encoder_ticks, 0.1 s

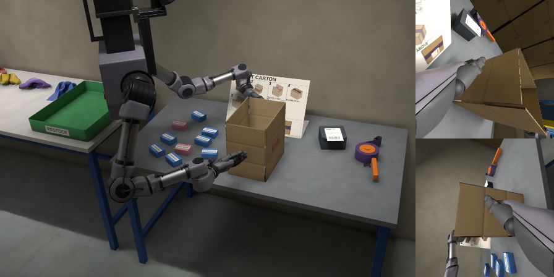R joints -28 24 123 104 -34 38, 361 -136 989, 17 94 29, 91 -4 -42, 28, tips 55 104 74, 30 140 101, 5 154 102, -20 144 97, -44 120 88. L joints 37 13 62 77 -96 32, 573 151 988, -49 -87 -10, -76 37 53, 30, tips 55 -104 74, 30 -143 97, 5 -153 102, -20 -145 97, -44 -122 85. Torso joints 510. Base. Camera 37 -1691 2043, 14 83 -54, 98 -20 -7
1727,2318,3450,3236,1657,2475,28,55,104,74,30,140,101,5,154,102,-20,144,97,-44,120,88,2474,2194,2751,2928,960,2411,30,55,-104,74,30,-143,97,5,-153,102,-20,-145,97,-44,-122,85,510,0,0,2048

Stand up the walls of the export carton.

1710,2331,3468,3241,1654,2518,28,55,104,74,30,143,97,5,154,102,-20,144,98,-45,122,86,2523,2184,2682,2920,905,2401,30,55,-104,74,31,-144,96,5,-153,102,-20,-145,97,-44,-122,85,510,0,0,2048
